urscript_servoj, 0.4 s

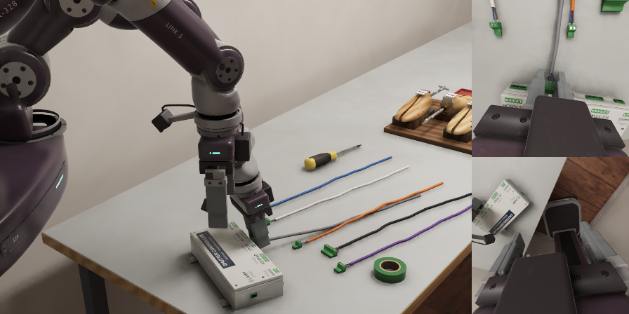R joints -37 30 19 87 0 44 37, 408 75 268, 0 0 -100, 0 -100 0, 94. L joints 21 43 53 69 -34 3 43, 443 342 36, 18 10 -98, 50 -87 0, 20. Torso joints 824. Camera 534 -815 769, -10 90 -43, 99 10 -4
servoj([-0.6495, 0.5179, 0.3374, 1.5217, -0.0004, 0.7654, 0.6493]) # right
rq_move(0) # right
servoj([0.3618, 0.7586, 0.9277, 1.2019, -0.5875, 0.0560, 0.7448]) # left
rq_move(200) # left
set_torso([0.824])

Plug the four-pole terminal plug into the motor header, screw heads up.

servoj([-0.6494, 0.5136, 0.3387, 1.5260, -0.0004, 0.7629, 0.6493]) # right
servoj([0.3603, 0.7651, 0.9166, 1.2280, -0.5794, 0.0510, 0.7387]) # left
rq_move(255) # left
